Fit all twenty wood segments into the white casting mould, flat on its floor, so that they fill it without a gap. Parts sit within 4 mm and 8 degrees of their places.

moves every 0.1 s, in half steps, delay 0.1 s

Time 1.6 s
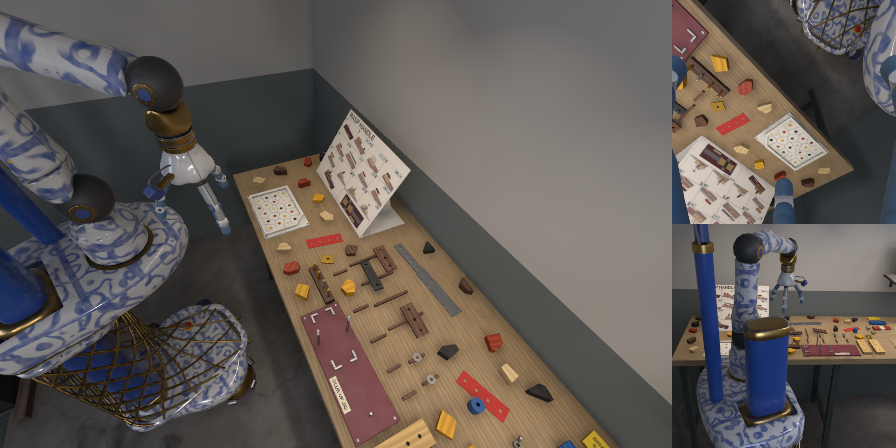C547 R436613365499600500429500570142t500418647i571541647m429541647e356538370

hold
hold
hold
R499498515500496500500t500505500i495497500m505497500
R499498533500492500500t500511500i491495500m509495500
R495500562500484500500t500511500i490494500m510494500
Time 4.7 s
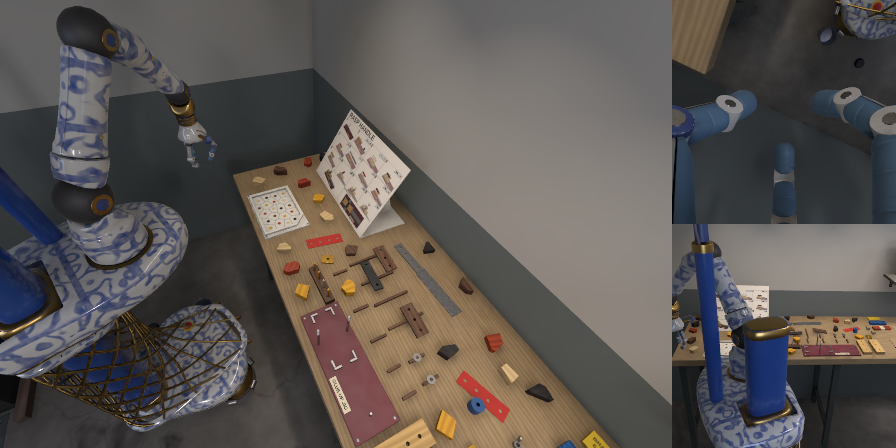C547 R383671484500600499409500458048t500468646i528516646m472516646e379553425

hold
hold
hold
B503495497
B508486491
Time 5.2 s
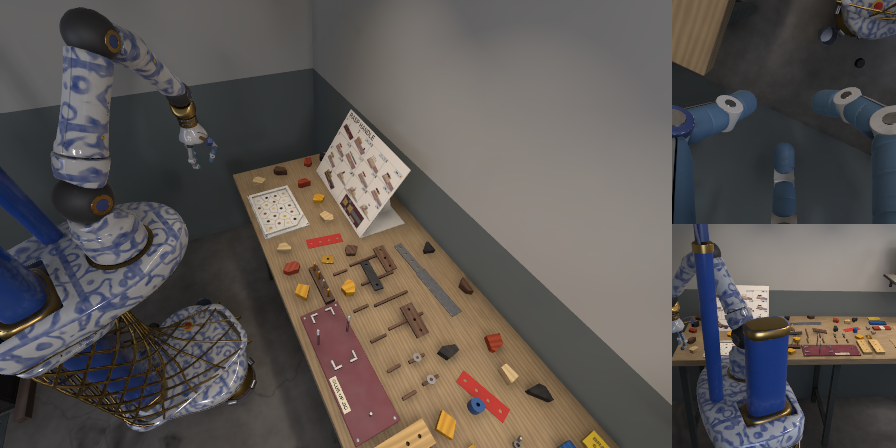C547 R383672484500600500409500458048t500468646i528516646m472516646e380553425

B513476484
B518468478
B522460473
B526453469
B528446465
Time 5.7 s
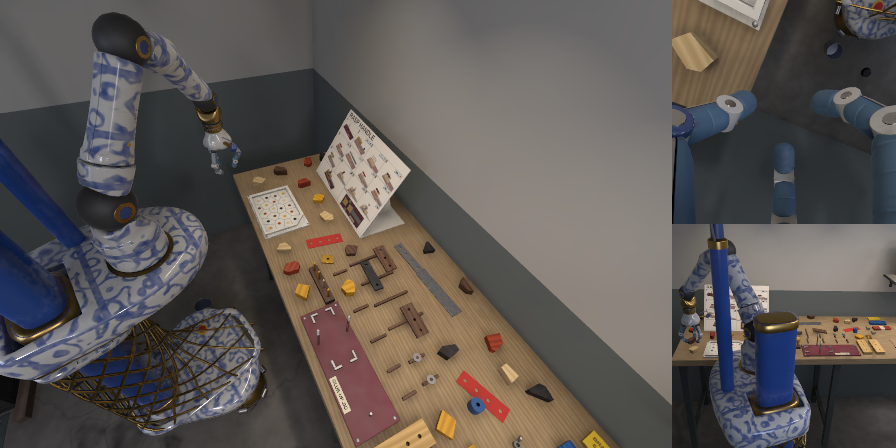C547 R409672476500600500406500465048t500468646i528516646m472516646e398553419

B530443463
B531441461
B532441461
B531442462
B529446464
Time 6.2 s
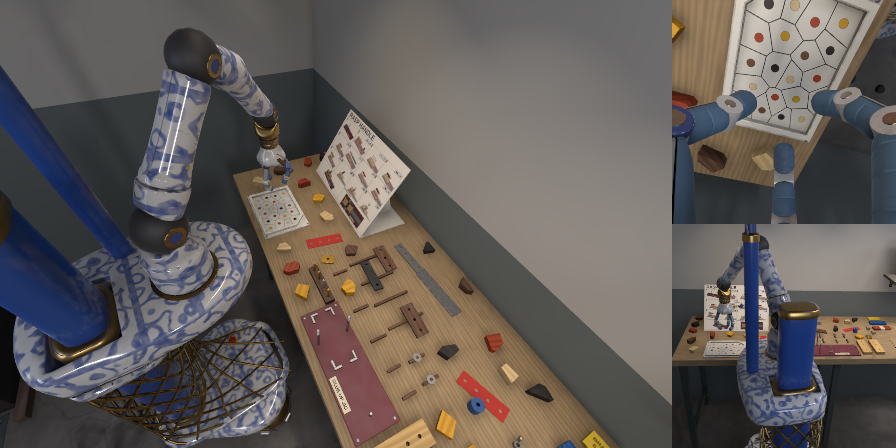C547 R463672452500600500402500480048t500468646i528516646m472516646e445553396

B526450467
B523457471
B520464476
B515473482
B510482488
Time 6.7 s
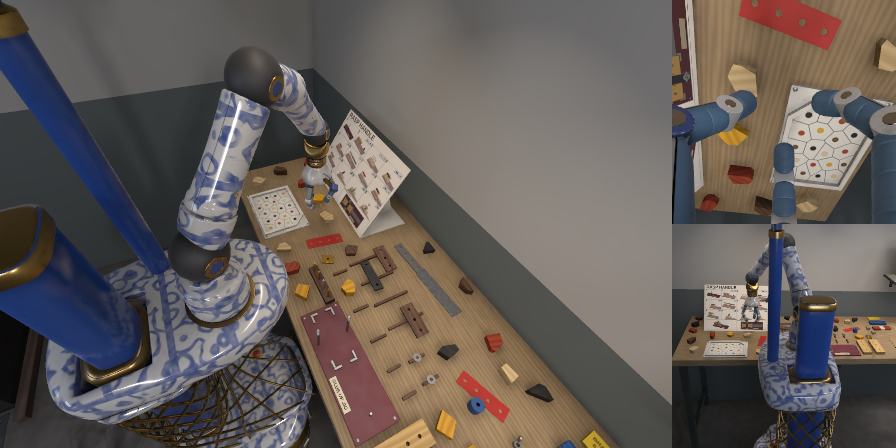C547 R494672433500600500400500490048t500468646i528516646m472516646e471553379

B505492494
hold
hold
hold
hold
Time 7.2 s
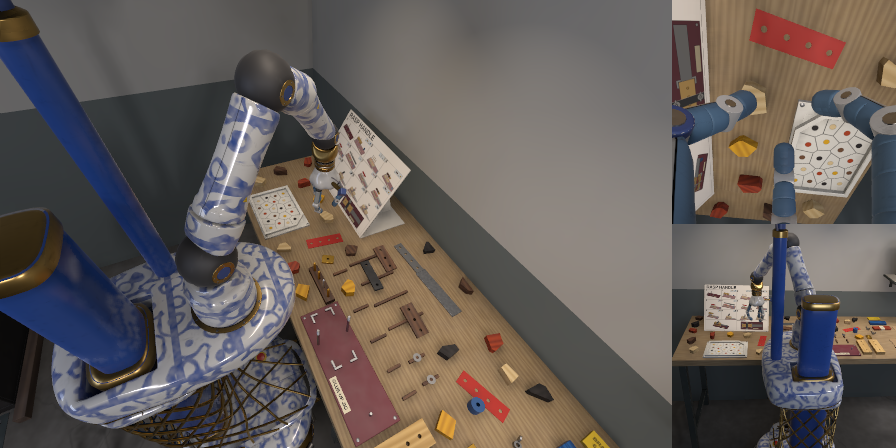C547 R497672431500600500400500491048t500468646i528516646m472516646e474553377

hold
hold
R502502506500510500500t500495500i504503500m496503500
R504510516500524500500t500493500i506503500m494503500
R506530532500546500500
R508550546500564500500
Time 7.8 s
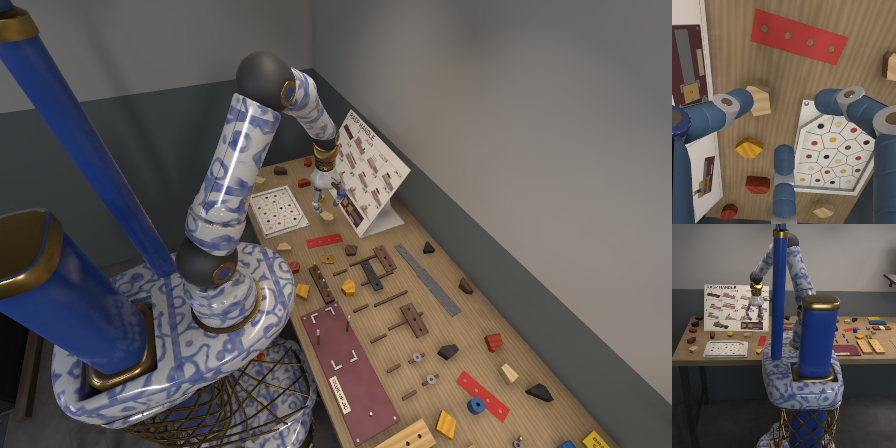C547 R497673433500600500400500500055t500464646i531518646m469518646e474554379

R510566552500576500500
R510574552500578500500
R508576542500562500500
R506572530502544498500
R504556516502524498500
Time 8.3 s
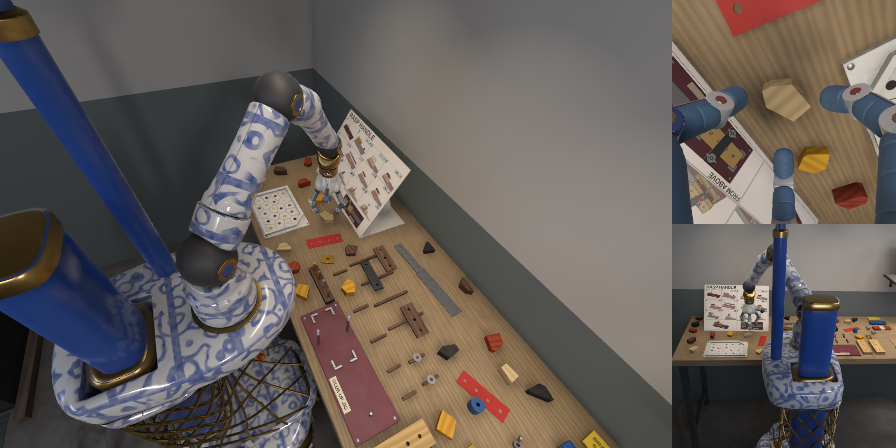C547 R500692446499600498422500562061t500462646i533519646m467519646e476571398

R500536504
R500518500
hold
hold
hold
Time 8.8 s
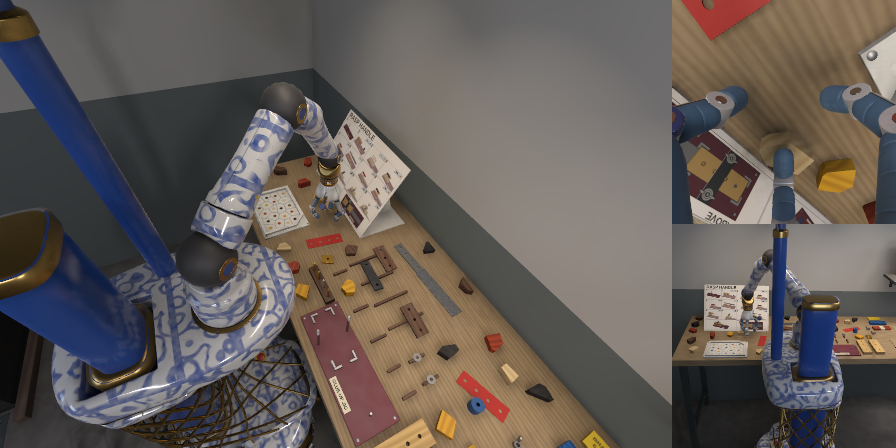C547 R500699447500600499426500567061t500462646i533519646m467519646e477575400

hold
R502498512500502500500t500502500i498499500m502499500
R506498524t500503500i496498500m504498500
R512500544500502500500t500509498i489494497m511494497
R514502556500504500500t500502500i498499500m502499500
R512502548t500499501i502501501m498501501
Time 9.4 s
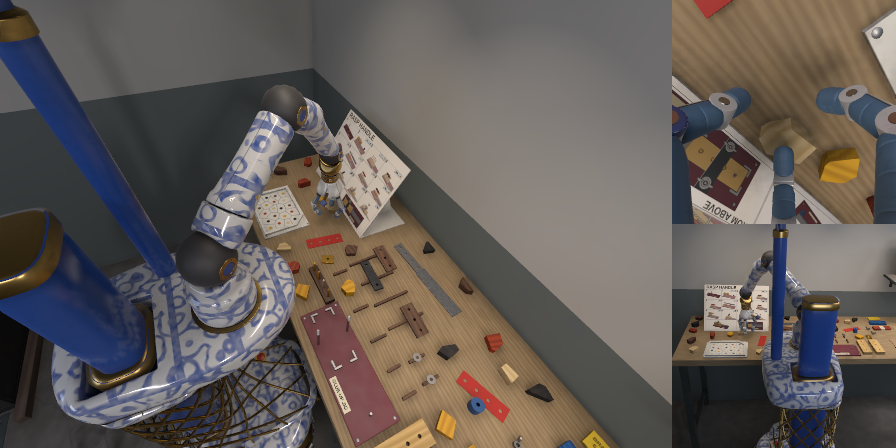C547 R502699453500600499427500568052t500465646i529517646m471517646e477578403

R508500532502502500500
R504498516
R502500504
hold
hold
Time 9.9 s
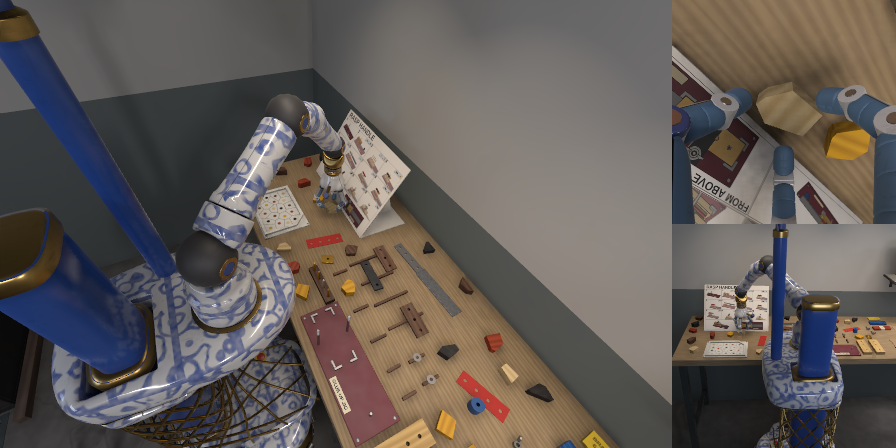C547 R503700461499600500428500570055t500465647i531518647m469518647e477583405

R500510500t500504500i497499500m503499500
R502520502t500506500i496498500m504498500e494516512
R502522502t500506500i496498500m504498500e494516512
R500514500t500506500i496497500m504497500e500510506
R500508498t500506500i496497500m504497500e502506502
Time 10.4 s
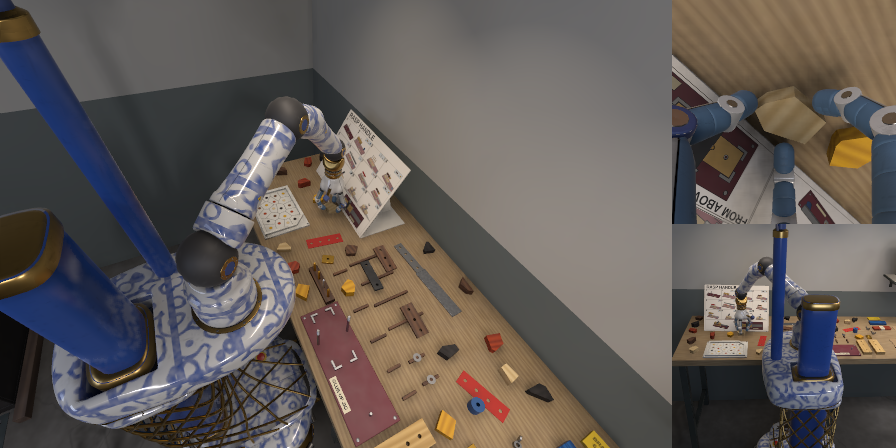C547 R504703461499600500428500570046t500471647i527516647m473516647e477586407

Rt500506500i496497500m504497500e500502500
Rt500506500i496498500m505498500
Rt500501500i499500500m501500500
R500498500500502500500t500504498i494497498m506497498
R492486502500510500500t500508496i488494495m511493495
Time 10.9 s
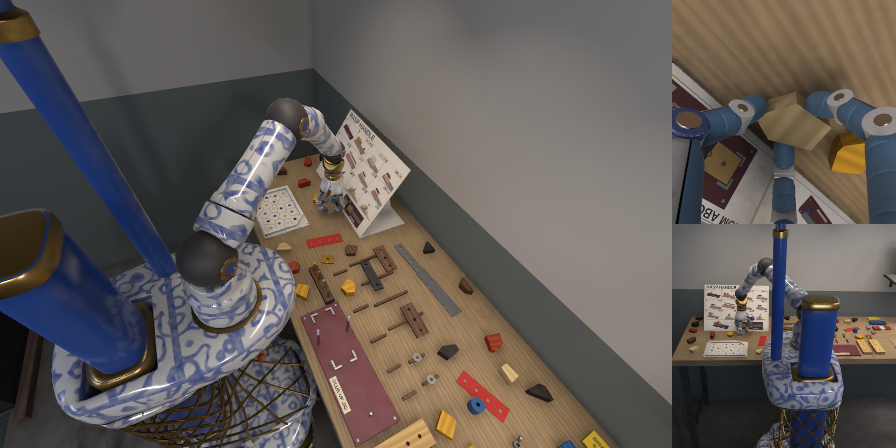C547 R504704461500600500428500570037t500476647i524514647m476514647e477586407

R482474504500522500500t500513494i482490492m517490492
R464464508500540500500t500513494i482490491m518490491
R448462512500556500500
R436474514500568500500
R432490516500576500500
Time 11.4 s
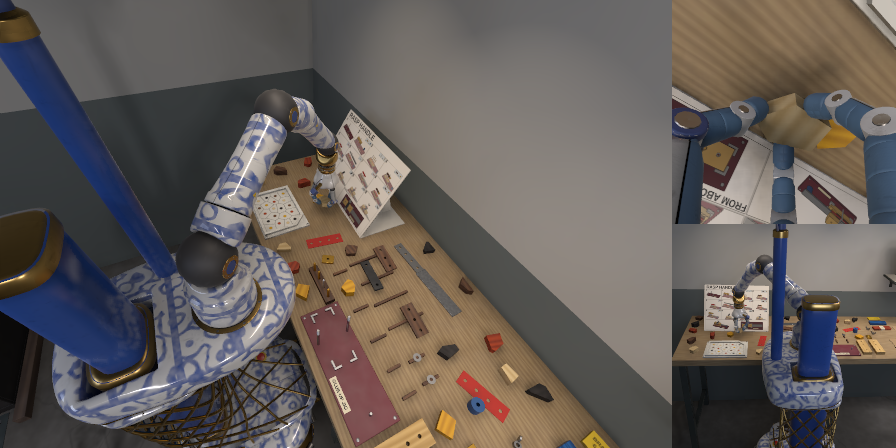C547 R495696463500600500456500590033t500478646i523512646m477513646e466580408

R430498516500578500500i482492492m518490492
R430498516500578500500
R430498516500578502500
R430500516500578502500
R430500516500578500500
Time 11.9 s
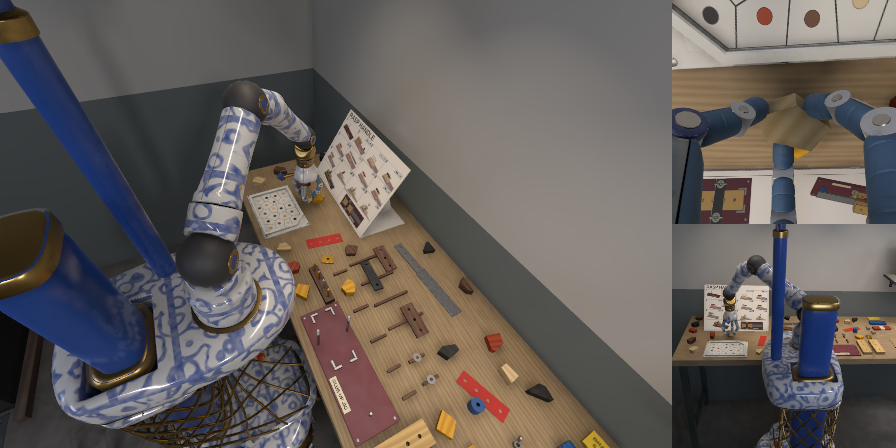C547 R478696466500600499521501598033t500478646i522512646m477513646e453579411

R432500514500578500500
R432500514502576500500
R438500514502570500500e436510504
R450504512500556500500
R464508508500540500500i482492492m519491491
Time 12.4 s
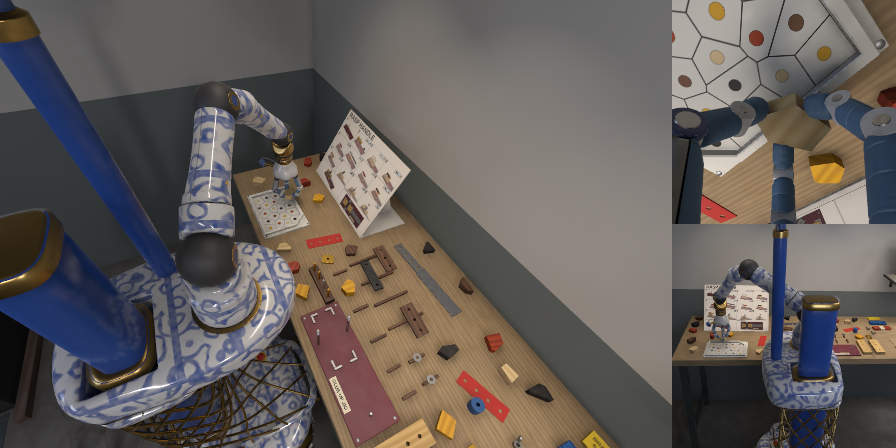C547 R458696471500600500582500557033t500478646i522512646m477513646e434582413

R482512502500522500500
R494510500
R500506500
hold
hold
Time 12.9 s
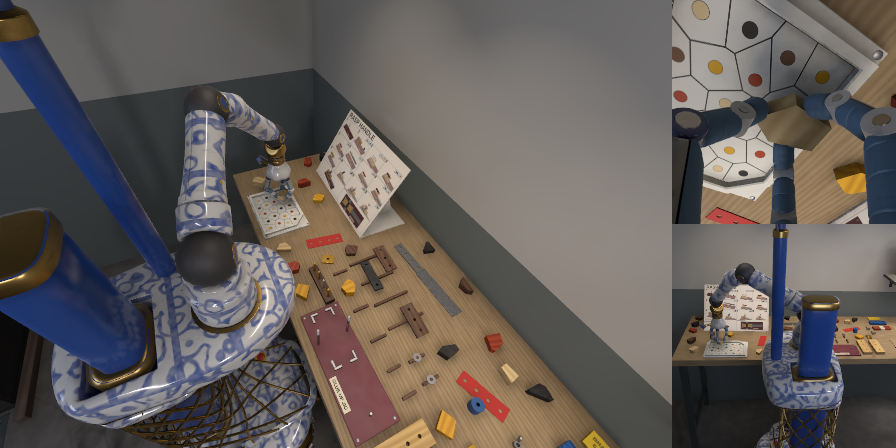C547 R455699471500600499590500544033t500479646i522512646m477513646e432584414

hold
R500502498502504498500
R500506498502508496500
R500508498
R500510498t500511496i481493492
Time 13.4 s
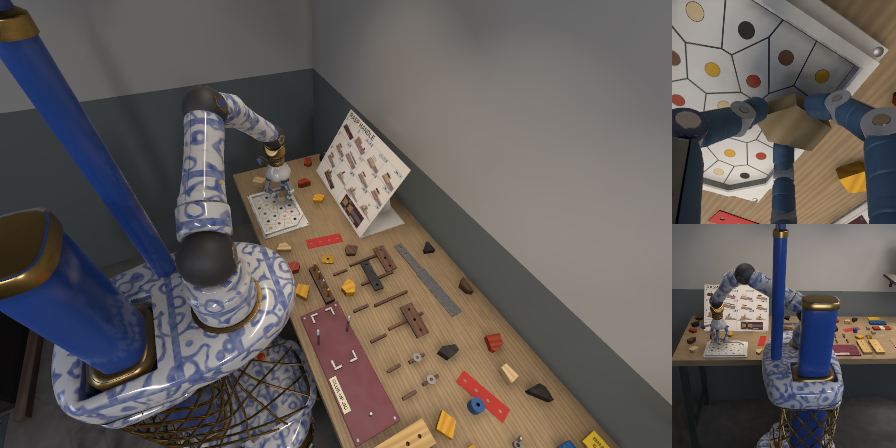C547 R455699471502600500591498542033t500479646i522512646m477513646e431584413

R500510498
R500510500
R500506500
hold
hold
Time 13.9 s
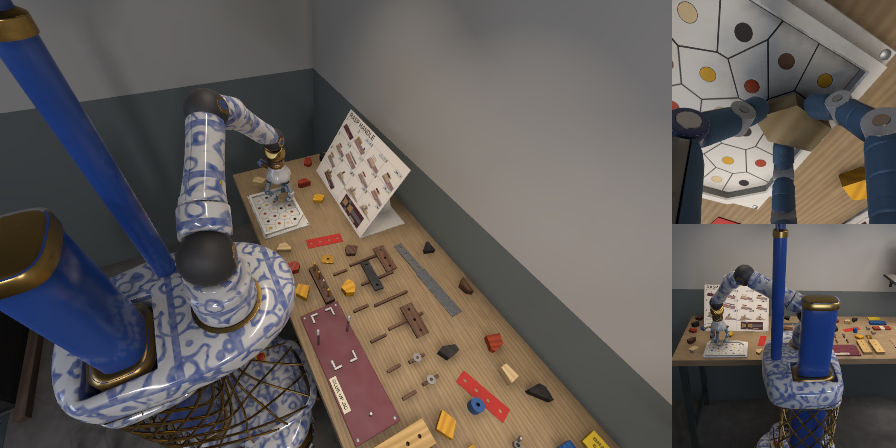C547 R455702471502600500591498541033t500478646i522513646m477513646e431585414

R500502500t500508496i486495494m515493494
R502504500t500503499i495498498m505498498
R502502500500500502500t500499500i501500500m499500500
Rt500499500i501501500m499500500
R500498500t500498500i501501500m499501500
R500494500t500498500i501501500m499501500
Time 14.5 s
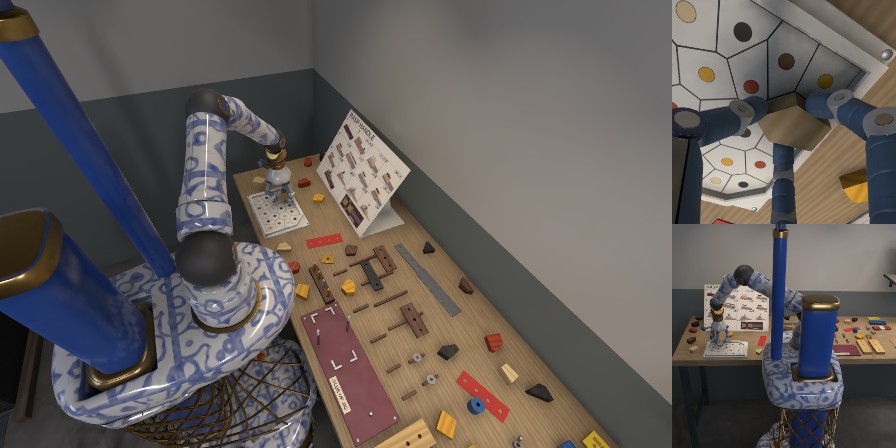C547 R455702471501600500591499542037t500477646i524514646m475514647e431586414

R500486498t500493500i504503500m496503500
R502478498t500491500i505503500m495503500
R514470492m497502500
R530462482i501501500
R552448470498500502500
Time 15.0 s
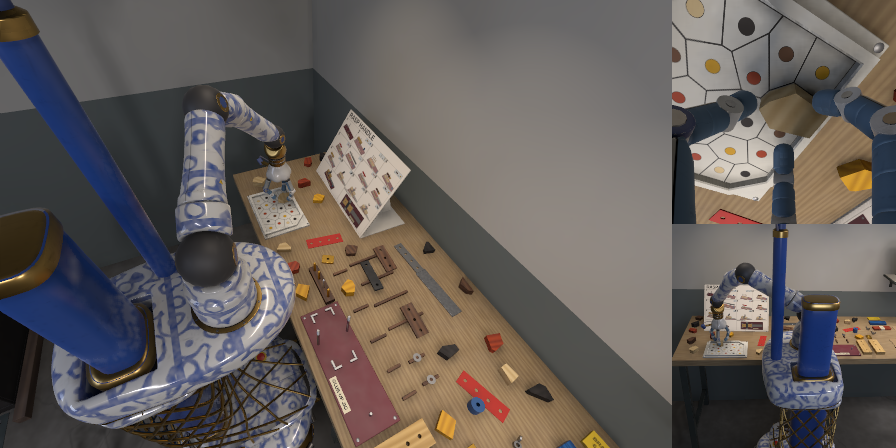C547 R457697470501600500591499542051t500467646i529517646m471517647e433580412

R566436460
R558444464
R540460476
R520480488
hold
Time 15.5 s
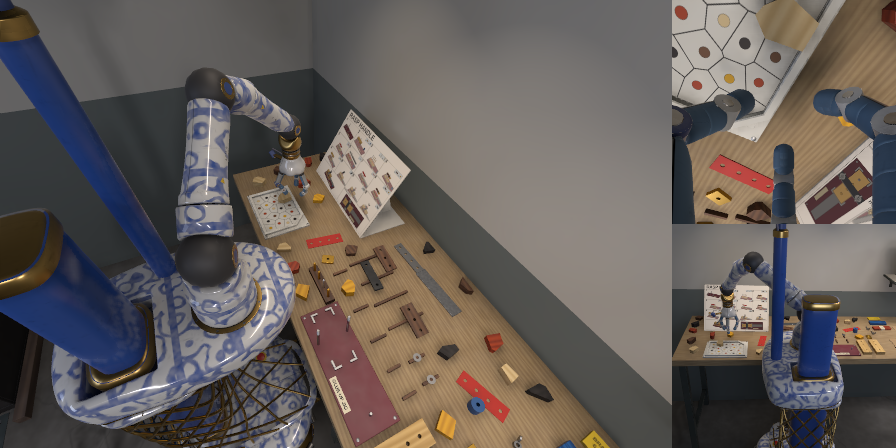C547 R470684462500600500591500542051t500467646i529517646m471517647e439571407

hold
hold
B499498500
R500500500500500502500 B496493500
B492486500
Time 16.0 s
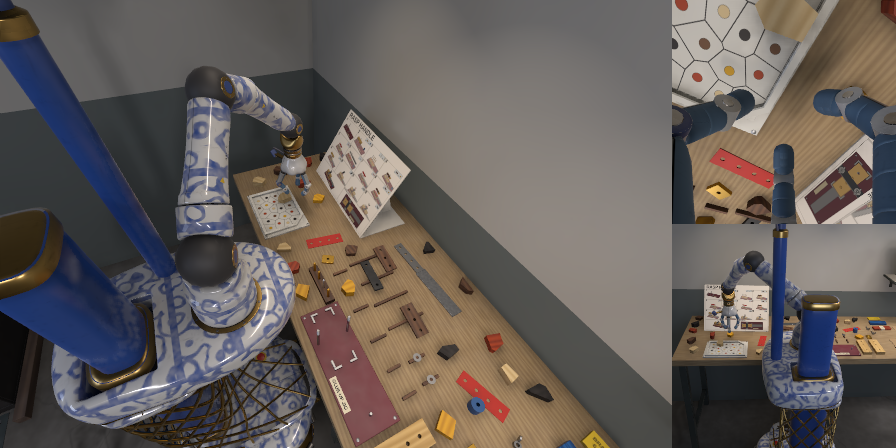C547 R471684462500600499591500542051t500467646i529517646m471517647e439571406

R500498498500500500500 B488479500
R500498498 B484472500
B480465501
B478460501
B476457500
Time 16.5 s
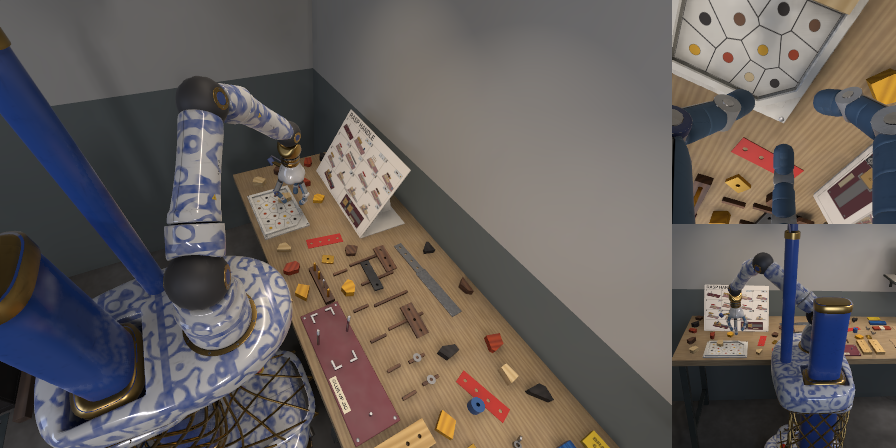C547 R469684448500600499591501542051t500467646i529517646m471517647e438571392

B474454500
B473452501
B473452501
B473453500
B475456500
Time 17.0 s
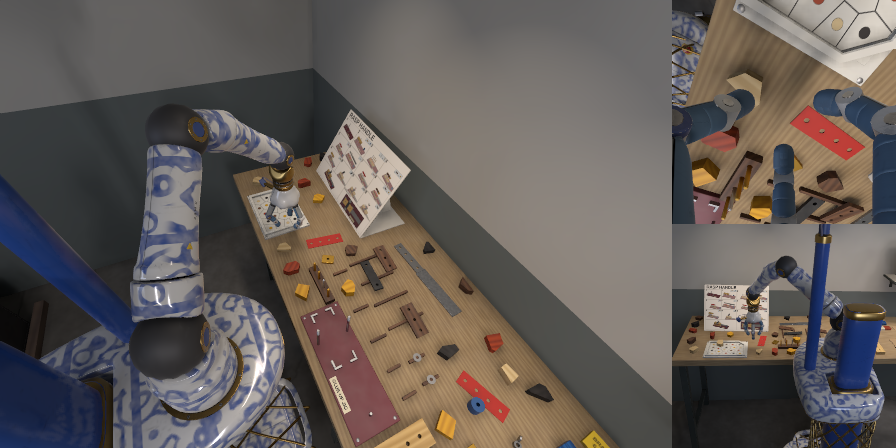C547 R467684416500600499591501542051t500467646i529517646m471517647e436571357

B477459501
B479463501
B482468500
B486475500
B490482500
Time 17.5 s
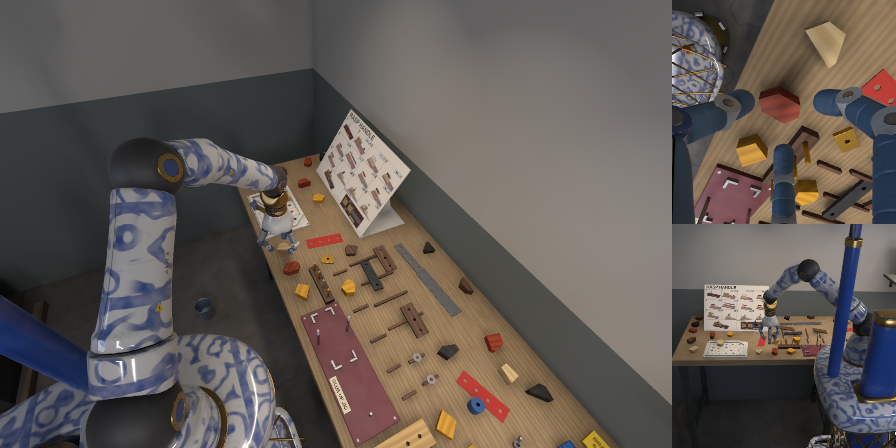C547 R465683394500600499591501542051t500467646i529517646m471517647e434571339

B494489500
B499495500
B505493500
B513484500
B521473500
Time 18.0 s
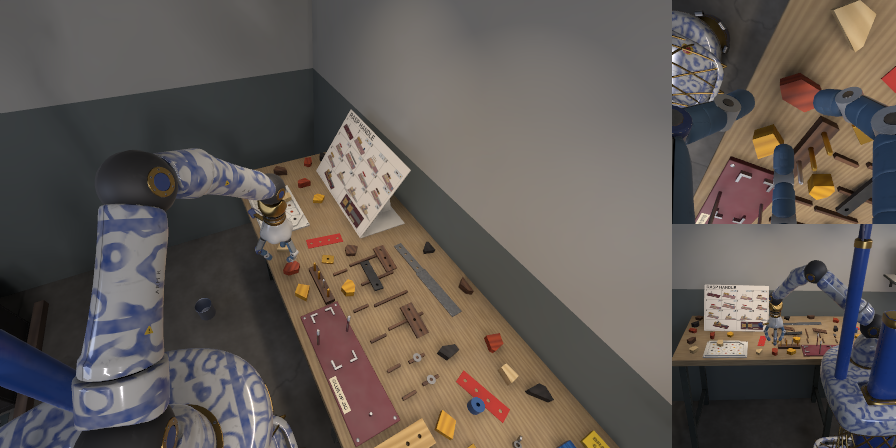C547 R465684388500600499591500542051t500467646i529517646m471517647e435571332

B528464500
B533458500
B537453500
B538451500
B539450500
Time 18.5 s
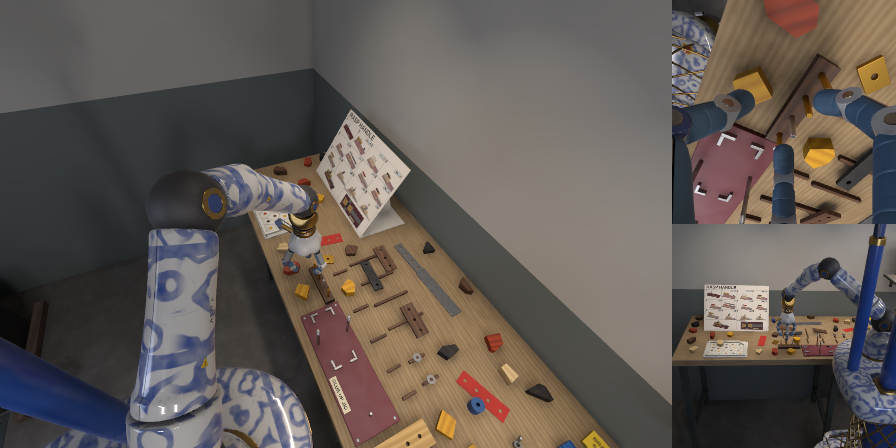C547 R488684377500600499591501542051t500467646i529517646m471517647e457571321

B537453500
B533457500
B527465499
B521473499
B514483500
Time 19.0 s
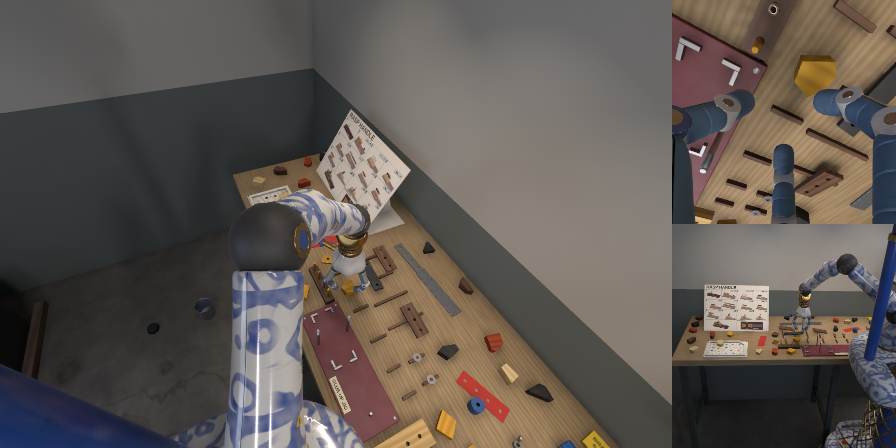C547 R516684363500600499591501542051t500467646i529517646m471517647e485571307

hold
hold
hold
hold
hold
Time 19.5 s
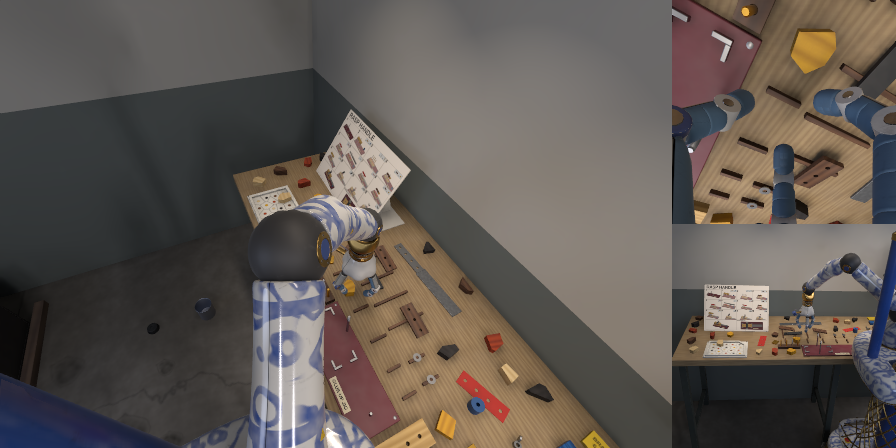C547 R520684361500600499591501542051t500467646i529517646m471517647e489571305

R512500492500498500500
R530500484500494500500
R560498470500490500500
R584498458500486500500
R600500448500482500500
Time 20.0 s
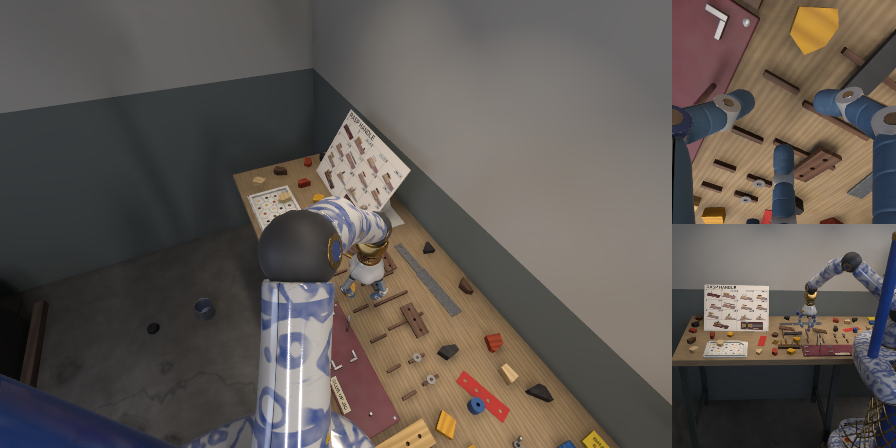C547 R527684357500600499589501546051t500467646i529517646m471517647e494570304

R608500444500480500500
R610500440500480500500
R610498442500480500500
R612498442500480498500
R612500442500480498500e566508482
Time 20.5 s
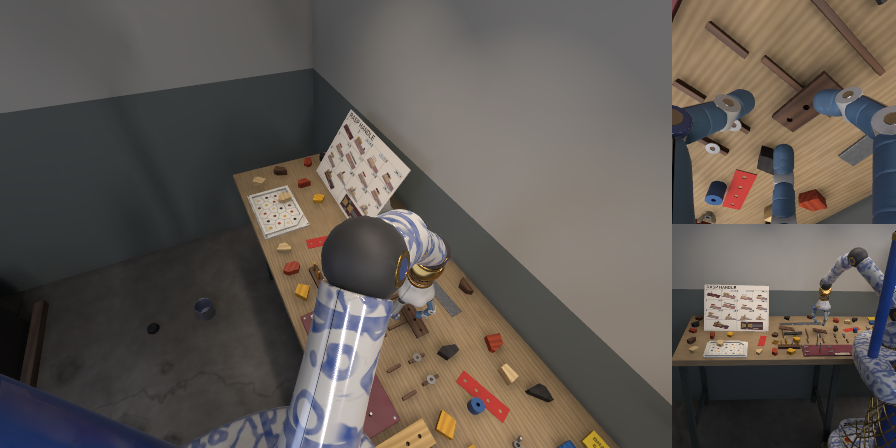C547 R555684343499600500579501561051t500467646i529517646m471517647e512568300

R610500442500482500500e566514482
R610500442500482500500
R612500442500480500500
R612500442500480498500
R610500442500480498500
